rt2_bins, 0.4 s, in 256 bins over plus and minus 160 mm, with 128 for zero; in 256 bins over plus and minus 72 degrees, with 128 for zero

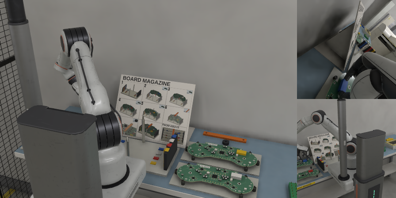R 504 298 72, -11 -2 -99, 0 -100 2, 19, tips 22 39 176, 22 95 178, 9 63 90, -14 59 80, -31 59 73. Base. Camera -781 -486 920, 83 32 -45, 35 -94 -1

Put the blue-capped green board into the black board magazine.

0 128 128 138 128 128 128 248 128 128 128 128 128 128 128 128 128 128 128 128 128 128 128 128 128 128
